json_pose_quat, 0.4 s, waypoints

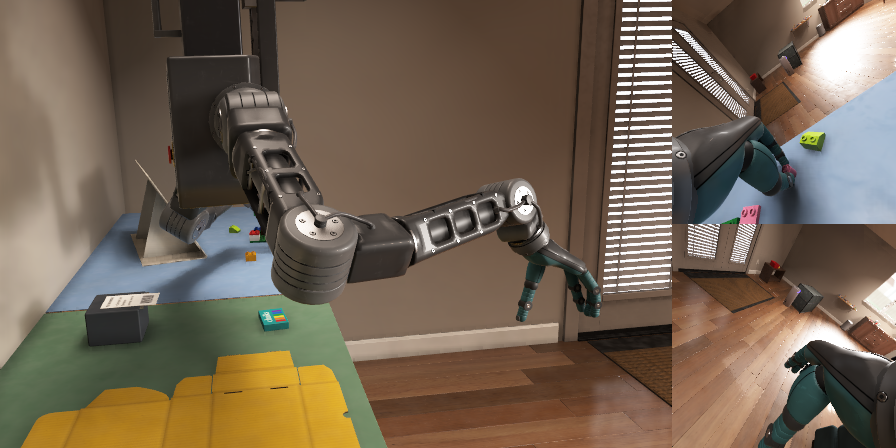R 506 -406 926, 0 0 -100, 100 0 0, 96, tips 15 -12 123, 21 106 124, 4 106 125, -13 107 122. L 230 639 803, 8 0 -100, -99 7 -8, 2, tips 15 -35 124, 16 -61 125, 6 -44 71, -10 -40 63. Base. Camera -94 -1312 1334, 24 94 -23, 97 -25 -3
{"right": {"position": [0.506, -0.406, 0.926], "rotation": [0.000, 0.707, 0.707, 0.000], "gripper": 0.096, "thumb": [0.015, -0.012, 0.123], "index": [0.021, 0.106, 0.124], "middle": [0.004, 0.106, 0.125], "ring": [-0.013, 0.107, 0.122]}, "left": {"position": [0.230, 0.639, 0.803], "rotation": [0.029, -0.681, 0.731, -0.028], "gripper": 0.002, "thumb": [0.015, -0.035, 0.124], "index": [0.016, -0.061, 0.125], "middle": [0.006, -0.044, 0.071], "ring": [-0.010, -0.040, 0.063]}, "base": [0.000, 0.000, 0.000]}

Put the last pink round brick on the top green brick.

{"left": {"rotation": [0.029, -0.684, 0.728, -0.028], "gripper": 0.006, "thumb": [0.015, -0.032, 0.124], "index": [0.016, -0.064, 0.125], "middle": [0.006, -0.043, 0.072], "ring": [-0.010, -0.040, 0.065]}}
